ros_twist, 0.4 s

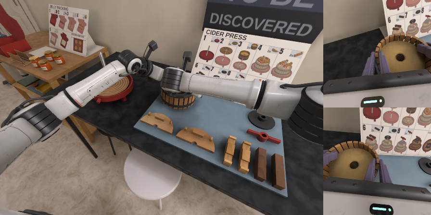R 661 -27 101, 72 -31 -62, -39 -92 1, 14. L 728 114 100, 70 -36 -62, -46 -89 0, 14. Base. Head 12 46. Camera 151 17 491, 68 14 -72, 21 -98 0

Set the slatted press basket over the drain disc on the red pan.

right_twist: {linear: {x: 0.016, y: -0.036, z: 0.170}, angular: {x: 0.01, y: 0.01, z: 0.22}}
right_gripper: {position: 0.000}
left_twist: {linear: {x: -0.015, y: -0.023, z: 0.171}, angular: {x: -0.01, y: 0.01, z: 0.22}}
left_gripper: {position: 0.000}
cmd_vel: {linear: {x: 0.000, y: 0.000}, angular: {z: 0.000}}
head: {pan: 0.00, tilt: 0.00}
